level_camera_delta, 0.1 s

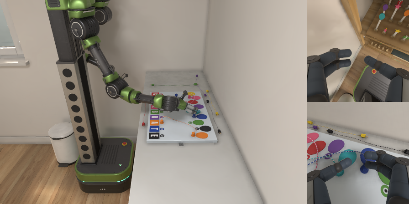R 229 704 1142, 83 49 28, 37 -10 -92, 24, tips 0 -21 129, 12 20 130, -12 21 131. L -242 845 1735, 46 78 42, 39 25 -89, 25, tips 0 22 129, 12 -20 130, -12 -21 130. Base. Camera 1629, -1 50 87, 100 3 0

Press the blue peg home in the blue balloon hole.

R502511504502501503501i500500500m500500500 L500500500500500500501t500500500m500500500
